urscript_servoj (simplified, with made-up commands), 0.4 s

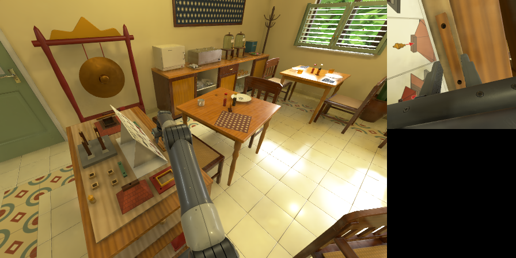R joints 18 73 29 12 63 -22, 764 -178 64, 32 9 -94, 3 -100 -9, 33. Torso joints 498. Base. Camera 13 101 719, 65 -48 -59, -59 -80 0
servoj([0.3059, 1.2673, 0.4978, 0.2103, 1.1007, -0.3884])
rq_move(179)
set_torso([0.498])
set_base([0.000, 0.000, 0.0000])

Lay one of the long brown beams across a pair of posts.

servoj([0.3043, 1.2832, 0.4891, 0.2104, 1.0925, -0.3856])
set_base([0.000, 0.000, -0.0001])
